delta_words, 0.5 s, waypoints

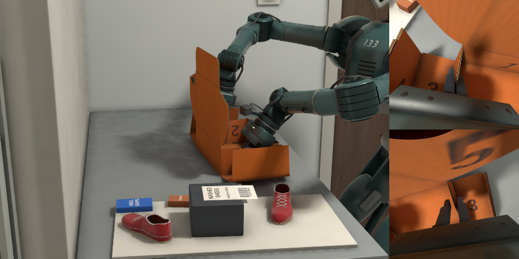R 50 538 1760, -24 97 -6, -20 1 98, 17. L 106 568 1517, -60 78 -14, -22 0 97, 2. Base. Camera 600, 0 30 96, 100 1 0

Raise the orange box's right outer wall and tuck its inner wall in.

R right 10 up 47 away 10 tipaway 1 ccw 4 tipright 6 open 41 L left 1 down 2 near 1 tipaway 0 close 2 B500500500
